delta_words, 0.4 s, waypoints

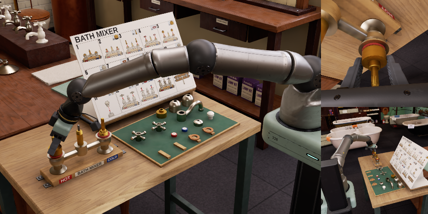R -344 748 1162, -46 89 5, -11 0 -99, 40. Base. Camera 1680, -1 47 89, 100 1 0

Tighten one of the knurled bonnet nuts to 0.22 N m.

R up 1 cw 29 open 10 B500500500
